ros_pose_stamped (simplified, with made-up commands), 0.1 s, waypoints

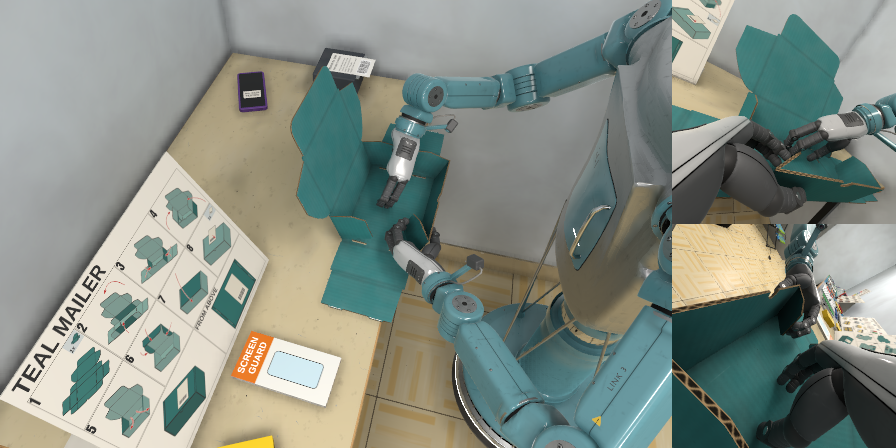R 500 -71 799, 27 3 -96, -2 100 3, 50, tips 15 14 125, 21 79 126, 4 79 125. L 417 32 822, -6 -96 -26, -100 6 0, 40, tips 15 -26 125, 21 -79 125, 4 -82 125. Base. Camera 427 672 1630, 15 -60 -79, -97 -25 0
right_pose: {position: {x: 0.5003, y: -0.0715, z: 0.7990}, orientation: {x: -0.006, y: 0.990, z: 0.015, w: 0.137}}
right_gripper: {position: 0.0500}
right_thumb: {thumb_x: 0.0153, thumb_y: 0.0142, thumb_z: 0.1247}
right_index: {index_x: 0.0211, index_y: 0.0791, index_z: 0.1259}
right_middle: {middle_x: 0.0040, middle_y: 0.0792, middle_z: 0.1250}
left_pose: {position: {x: 0.4170, y: 0.0316, z: 0.8222}, orientation: {x: 0.544, y: -0.578, z: 0.417, w: 0.443}}
left_gripper: {position: 0.0397}
left_thumb: {thumb_x: 0.0154, thumb_y: -0.0261, thumb_z: 0.1246}
left_index: {index_x: 0.0212, index_y: -0.0793, index_z: 0.1254}
left_middle: {middle_x: 0.0044, middle_y: -0.0824, middle_z: 0.1252}
base: {forward: 0.0000, left: 0.0000, turn_left: 0.000}

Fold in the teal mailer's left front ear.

right_pose: {position: {x: 0.4996, y: -0.0732, z: 0.7874}, orientation: {x: -0.005, y: 0.991, z: 0.020, w: 0.131}}
right_gripper: {position: 0.0497}
right_thumb: {thumb_x: 0.0180, thumb_y: 0.0150, thumb_z: 0.1245}
right_index: {index_x: 0.0219, index_y: 0.0803, index_z: 0.1250}
right_middle: {middle_x: 0.0042, middle_y: 0.0789, middle_z: 0.1249}
left_pose: {position: {x: 0.4172, y: 0.0325, z: 0.8217}, orientation: {x: 0.539, y: -0.575, z: 0.422, w: 0.448}}
left_gripper: {position: 0.0000}
left_thumb: {thumb_x: 0.0186, thumb_y: -0.0645, thumb_z: 0.1094}
left_index: {index_x: 0.0204, index_y: -0.0484, index_z: 0.1181}
left_middle: {middle_x: 0.0044, middle_y: -0.0642, middle_z: 0.1214}
base: {forward: 0.0000, left: 0.0003, turn_left: 0.000}
